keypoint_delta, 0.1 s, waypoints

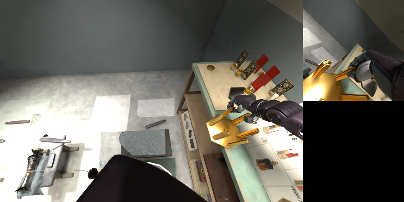R 368 491 282, -2 99 10, -14 -10 99, 1, tips 14 30 104, 21 44 105, 4 44 104, -8 34 48, -18 34 43. Base. Head 35 56. Camera 625, 0 83 55, 100 0 0

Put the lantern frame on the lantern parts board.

R499484523504498525506497516t503534479i494484492m500487490r500500500l500500500 B500500500
